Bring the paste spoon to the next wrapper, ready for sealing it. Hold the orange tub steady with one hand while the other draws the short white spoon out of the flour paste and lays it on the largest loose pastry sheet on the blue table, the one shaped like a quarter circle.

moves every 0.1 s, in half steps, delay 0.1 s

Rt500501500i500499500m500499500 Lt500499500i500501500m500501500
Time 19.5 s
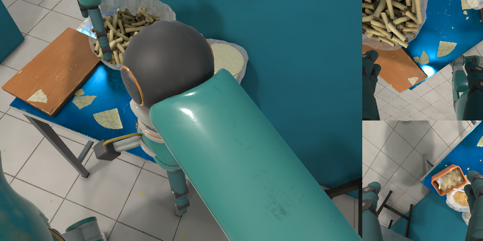C561 R499596286501600501458499591126t500425646i512574647m488574647e536552222 L460602364500600500541500409126t500575645i512426647m488426647e388565367

R510504500506494499500t500505500i500495500m500495500 L505502495500502498500t500491500i500509500m500509500
R526512499514484498500 L512506488499508494500t500488500i500512500m500512500
R544522498522474498500i500498500m500498500 L517508481500512490500t500489500i500511500m500511500
R557528500528464497500t500507502i500495501m500495501 L522510478500514488500t500492500i500511500m500511500
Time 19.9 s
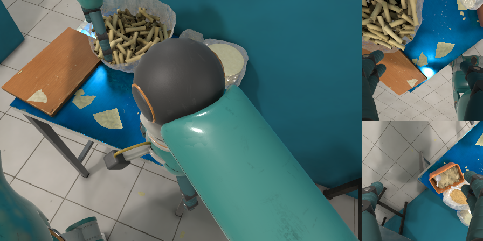C561 R503597286501600508451494587122t500430646i512569647m488569647e538554219 L462603362503600499537498407112t500565646i512436647m488436647e388565367

R563530501532460496500t500501500i500501500m500501500 L526512475499518484500t500493500i500511500m500511500
R565530501532460496500t500506502i500494501m500494501 L529514470499520482500t500494500i500511500m500511500
R567532500532460494500t500498499i500501499m500501499 L531516468499520482500t500494500i500511500m500511500
R567532500533460494500t500504501i500496501m500496501 L533516466499522482500t500494500i500511500m500511500
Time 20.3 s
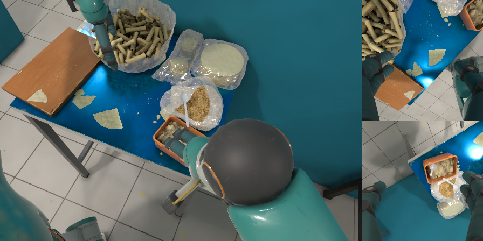C561 R517604287498595531427477565115t500434647i512566648m488566648e547566205 L468606356515599498523494403091t500557646i512448647m488448647e387566367

R567532502534458496500t500497498i500502499m500502499e516562420 L535516466497522480500t500493500i500511500m500511500
R567532502534458496500i500502499m500502499 L535516467497522480500t500492500i500511500m500511500
R567532502534458496500 L533518468499522480500t500491500i500512500m500512500
R567534502534458496500 L533518468499522480500t500491500i500512500m500512500
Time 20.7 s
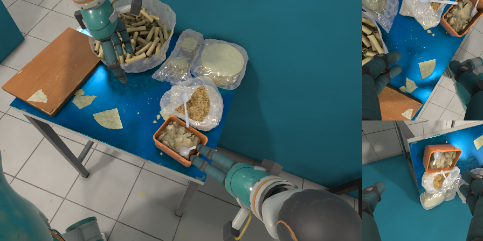C561 R530610288490586550412468536116t500433646i512566647m488566647e551580188 L475609349526596493508491401074t500550646i512459647m488459647e387567367

R562536503533460494500t500499500 L533516468499522480500t500491500i500512500m500512500
R554538505533460494500 L535516467499522480500t500491500i500513500m500513500
R538542506533460494500 L535516467499522482500t500489500i500513500m500513500
R522546508533460494500 L533518468499522482500t500488500i500507500m500507500
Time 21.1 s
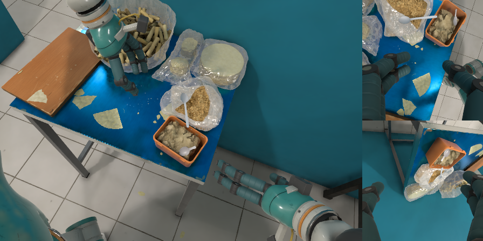C561 R545618289472570566406467494120t500431645i512568646m488568646e550595179 L484613341540591486487490401046t500538646i512475647m488475647e387567368

R508548509533460494500 L533518468499522480500t500487499i500506499m500506499
R498552511533458494500e487566517 L533516466499522480500t500487499i500504499m500504499
R490554512533458494500 L535516466499522480500t500496499i500502499m500502499
R488554512535458494500 L535518467499522480500t500494498i500507498m500507498
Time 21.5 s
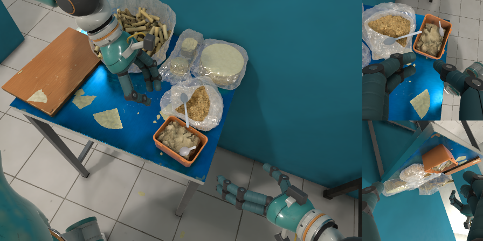C561 R546629291453555569412477458120t500431645i512568646m488568646e548611181 L491616333550584478470493405023t500523645i512483646m488483646e390568369

R485556517533458494500 L533518470499520482500t500496500i500501500m500501500
R479558522533460494500 L530516472499520482500
R463556533528466495500 L526514475497518484500t500497501i500498501m500498501
R447548546520476497500e477530557 L522510478498514488500t500497499i500502500m500502500
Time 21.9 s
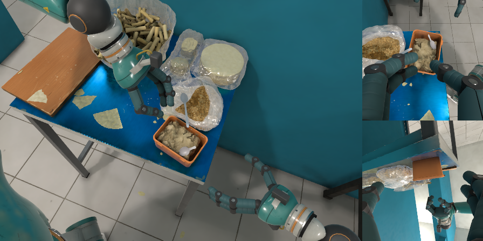C561 R542640294436541565427492432120t500431645i512568646m488568646e543624191 L498620327556577469456496410017t500520645i512485646m488485646e394568370

R442536549512486498500e482520546 L519508482500512490500t500489496i500509497m500509497
R450524541 L516508485500510490500t500497499i500502499m500502499
R470514526 L510506490499506494500t500501501i500497501m500497501
R488506510
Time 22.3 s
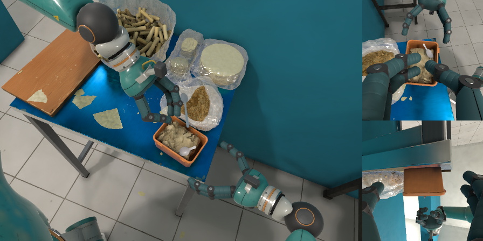C561 R530648304428535560436500423120t500431645i512568646m488568646e539630202 L503622322559572463447500415006t500513643i512489645m488489645e399567370

hold
hold
R496498503 L500500500
R484498513 L504504497
R470500524t500505500i500495500m500495500 L507510493
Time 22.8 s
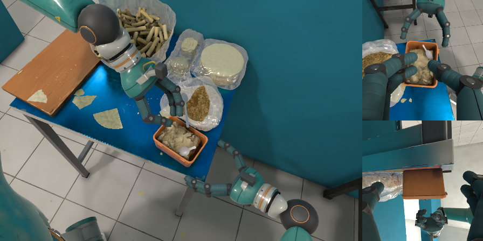C561 R529649305429536560435500424120t500431645i512568646m488568646e538631202 L503622322559571462446500416015t500516645i512484646m488484646e399567371

R464500529500500498500t500506500i500494500m500494500 L510514490
R468498526t500509500i500491500m500491500 L512516488500502500500
R475498521t500510500i500488500m500488500 L516518485
R482500515t500508500i500488500m500488500 L518522485498500502500
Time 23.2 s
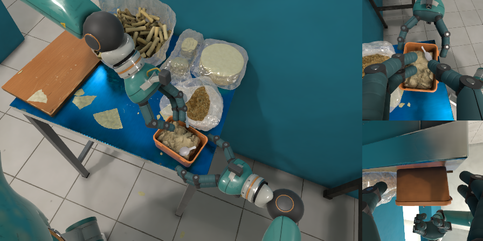C561 R522649311429536560435500424108t500437645i512562647m488562647e537632206 L505625320559571462446500416015t500516645i512484647m488484647e403567371

Rt500506500i500488500m500488500 L518522485
Rt500505500i500488500m500488500 L516520485
R500500500t500506500i500495500m500495500 L512516488500502502500
Rt500507500i500495500m500501500 L510512490
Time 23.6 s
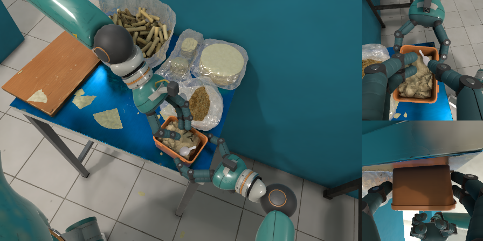C561 R520649313429536560435500424087t500445646i512549646m488550646e536632207 L508629317558572461446499416015t500516645i512484647m488484647e410567372

R500500500t500498500i500499500m500498500 L509510492
Rt500500501i500496500m500493500 L507510493
Rt500503501i500493500m500489500
Rt500508501m500491500
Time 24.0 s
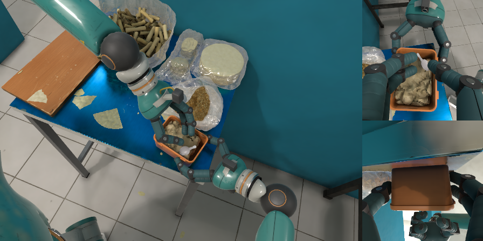C561 R520649313429536560435500424083t500446646i512545646m488547646e536632207 L511632314557572461445498416015t500516645i512484647m488484647e414567372

Rt500510500i500491500m500489500
Rt500511500
hold
Rm500488499
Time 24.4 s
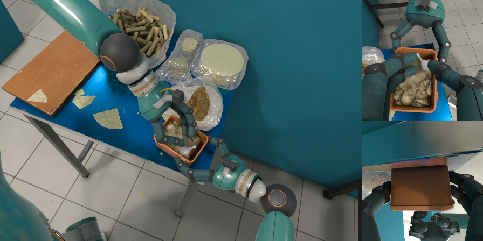C561 R520649313429536560435500424080t500448646i512543647m488546647e536632207 L511632314557572461445498416015t500516645i512484647m488484647e414567372

hold
R500500500500500500500
hold
hold
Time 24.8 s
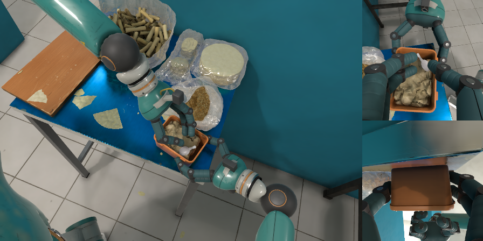C561 R520649313429536560435500424079t500449646i512544647m488546647e536632207 L511632314557572461445498417015t500516645i512484647m488484647e414567372

hold
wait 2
L507512495501498496500
L516524489501498494500e526494497
L518526487501500494500e530490497
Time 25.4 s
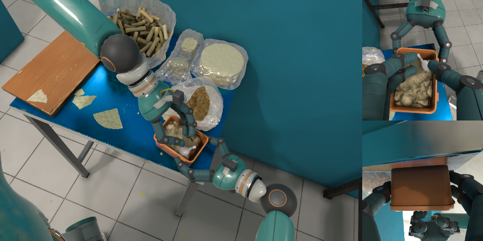C561 R520649313429536560436500424079t500449646i512543647m488546647e536632207 L511632314558572461445499416015t500516645i512484647m488484647e415568372

L518522489501500494500e530498497
L515518491
L511514494
L509510494
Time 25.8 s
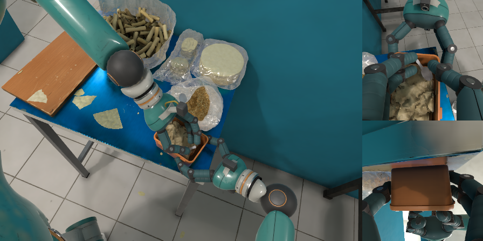C561 R520649313429536560435500424079t500449646i512543647m488546647e536632207 L515638312561570462446502416015t500516645i512484647m488484647e422567371

L506506497
L504504497
hold
hold
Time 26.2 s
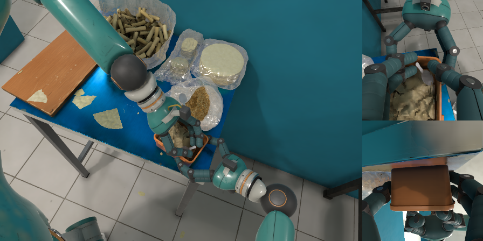C561 R520649313429536560435500424079t500449646i512543647m488546647e536632207 L517640310561570462446502416015t500516645i512484647m488484647e424567371

Lt500497500i500504500m500504500
Lt500496500i500505500m500505500
hold
Lt500496501i500505500m500505500
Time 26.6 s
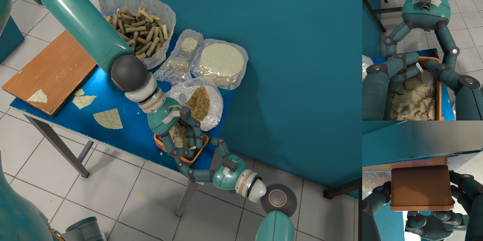C561 R520649313429536560435500424079t500449646i512543647m488546647e536632207 L517640310561570462446502416011t500514645i512487647m488486647e424567371

Lt500496501i500505500m500505500
Lt500496500i500505500m500505500
Lt500495500i500505500m500505500
Lt500497499i500502499m500502499
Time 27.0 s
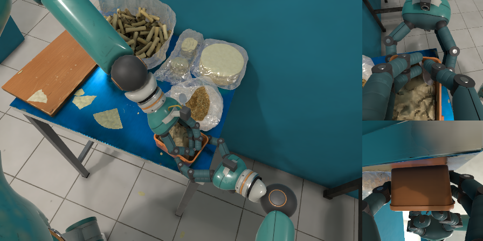C561 R520649313429536560435500424079t500449646i512543647m488546647e536632207 L517640310561570462446502416000t500509646i512493647m488492647e424567371

Lt500494498i500504498m500504498
Lt500494497i500504498m500504498
Lt500495498
Lm500504499
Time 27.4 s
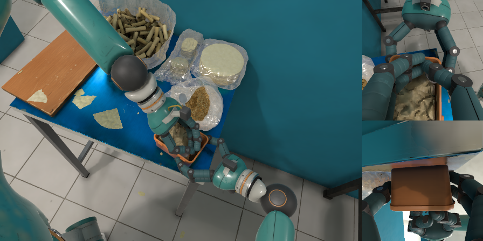C561 R520649313429536560435500424079t500449646i512543647m488546647e536632207 L517640310561570462446502416000t500505644i512496645m488495646e424567371

Lt500497499
hold
L498496500
L498490502
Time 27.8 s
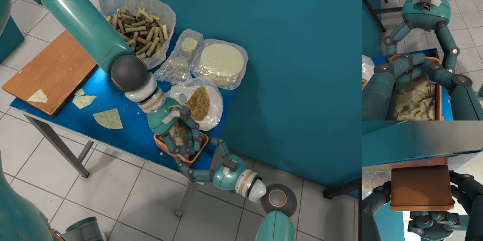C561 R520649313429536560435500424079t500449646i512543647m488546647e536632207 L517640310561570462446502416000t500505645i512496645m488495646e424567371

L498484502
L498480502
L498472502
L498468502
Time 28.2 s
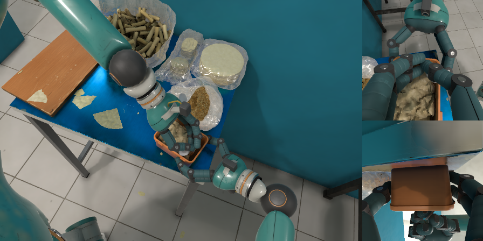C561 R520649313429536560435500424079t500449646i512543647m488546647e536632207 L516637311561570462446502416000t500505645i512496645m488495646e423566371

L498466502
L498470502
L498482502
L500494502
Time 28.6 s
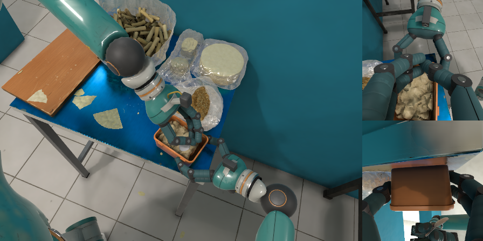C561 R520649313429536560435500424079t500449646i512543647m488546647e536632207 L516630312561570462446502416000t500505645i512496645m488496646e419565371

hold
L500500500
L496500501
L477500510502508502500
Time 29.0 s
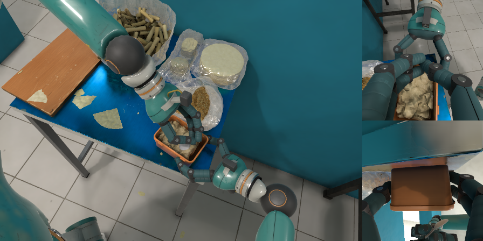C561 R520649313429536560435500424079t500449646i512543647m488546647e536632207 L516629312561570462446502416000t500505645i512496645m488496646e419565371

L453500522503514504500
L431498534503520506500
L416498539503526508500
L410496540504528510500
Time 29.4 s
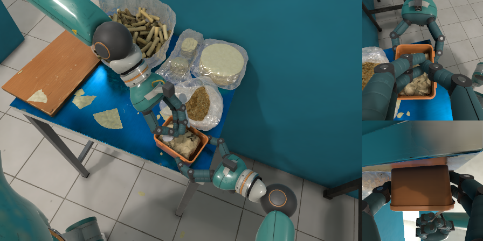C561 R520649313429536560435500424079t500449646i512543647m488546647e536632207 L504629318554572457436502423000t500505645i512496645m488496646e408567371

L406498543504530510500
L406506543503530508500
L406516543503526508500e427516480
L410532542503524508500e435512479
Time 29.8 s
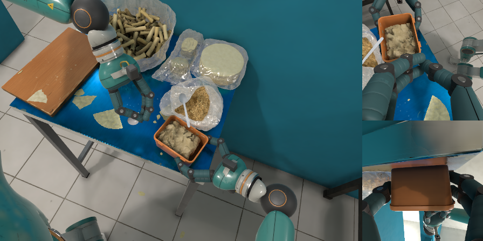C561 R520649313429536560435500424079t500449646i512543647m488546647e536632207 L483629326540576449421499438000t500505645i512496645m488496646e389572369

L414544540503520506500e446522479
L427548533501516506500e454528484
L442546528503514504500
L462544517503510504500
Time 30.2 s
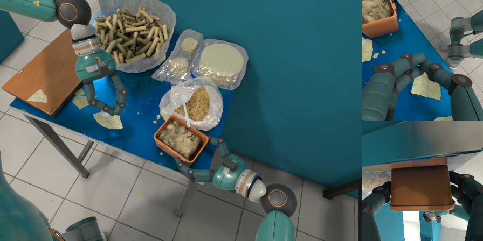C561 R520649313429536560435500424079t500449646i512543647m488546647e536632207 L467637334531578445414497448000t500505645i512496645m488496646e375576365

L481542509
L495536505e503512504
L500526500e503514504
L500518500
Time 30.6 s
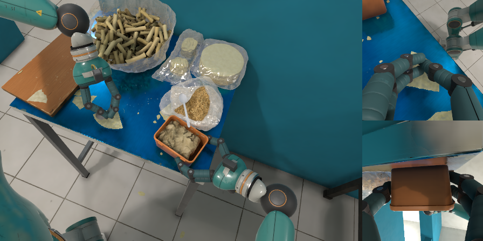C561 R520649313429536560435500424079t500449646i512543647m488546647e536632207 L461646336527579444412496452000t500505645i512496645m488496646e374579364

L500514500
L500508500
hold
hold
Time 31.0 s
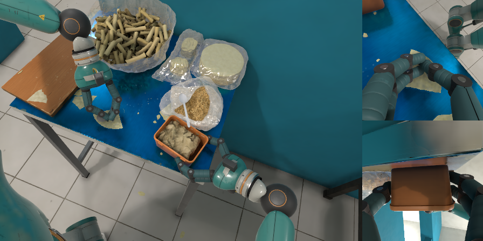C561 R520649313429536560435500424079t500449646i512543647m488546647e536632207 L461649336527579445412496452000t500505645i512496645m488496646e374580364

Rt500506500i500493499m500491499 Lt500498499
Rt500502500i500498500m500497500 Lt500499500i500501500m500501500
Rt500499500i500501500m500501500 Lt500501500i500499500m500499500
Rt500498500i500502500m500502500 Lt500502500i500498500m500498500
Rt500497500i500503500m500503500 Lt500504500i500496500m500496500
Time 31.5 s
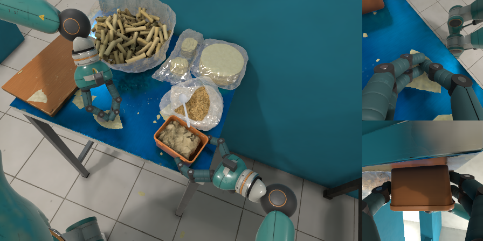C561 R520649313429536560435500424081t500447645i512544647m488547647e536632207 L461649336527579445412496452000t500506645i512496646m488495646e374580364

Rt500496500i500504500m500504500 Lt500505500i500495500m500495500
Rt500489500i500515500m500512500 Lt500512500i500488500m500488500
Li500489500m500489500
Rt500495500m500509500 Li500491501
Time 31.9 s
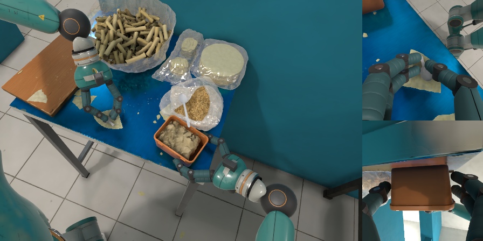C561 R520649313429536560435500424098t500440645i512554647m488555647e536632207 L461649336527579445412496452009t500514645i512488646m488488646e374580364

hold
Rt500502500 Lt500502501
Rt500501500
R502500498t500498500i500503500m500503500 L500498500t500505500i500495500m500495500
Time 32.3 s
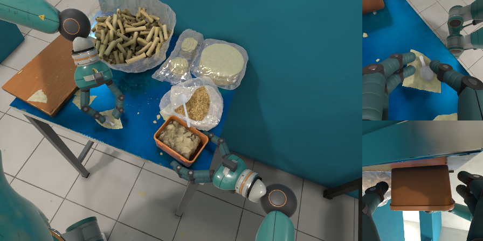C561 R520649313429536560435500424106t500438645i512560647m488561647e536633207 L461649336527579445412496452020t500519645i512482646m488482646e374580364

R514498489t500493500i500508500m500507500e506490491 L500482500t500507500i500492500m500493500
R528496477 L499464496i500493500
R546496461 L495448485
R556498452 L492440475m500498500
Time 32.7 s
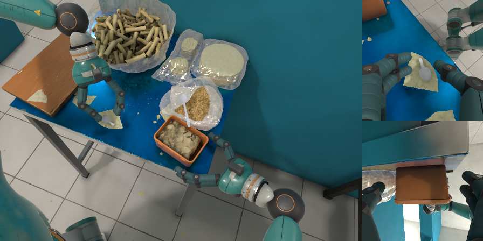C561 R524648309429536560435500424119t500432645i512568647m488567647e538631205 L461644336527579445412497452034t500526646i512475647m488475646e373580364

R558494451 L489438470
R552496458 L489446471
R530498476 L493470483
L499492494
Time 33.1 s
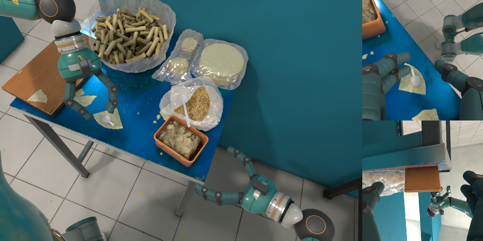C561 R536647299429536560435500424120t500431645i512568647m488568647e540629199 L459631330527579445412497452036t500527646i512474647m488474646e368581361

hold
L500500500
hold
hold
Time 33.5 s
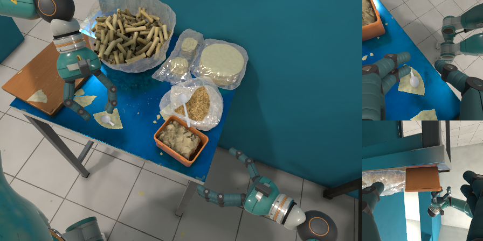C561 R536647299429536560435500424120t500431645i512568647m488568647e540629199 L459631329527579445412496452036t500527646i512474647m488474646e368582361

hold
hold
hold
hold
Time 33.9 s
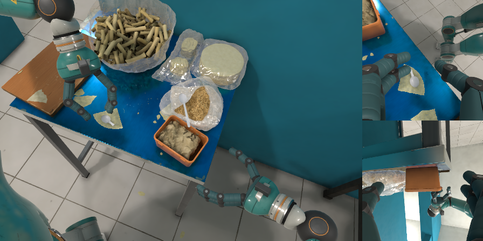C561 R536647299429536560435500424120t500431645i512568647m488568647e540629199 L459631329527579445412496452036t500527646i512474647m488474646e368582361

hold
hold
hold
hold
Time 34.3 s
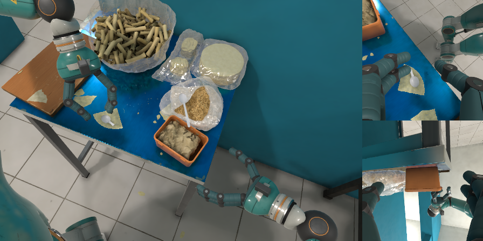C561 R536647299429536560435500424120t500431645i512568647m488568647e540629199 L459631329527579445412496452036t500527646i512474647m488474646e368582361

done
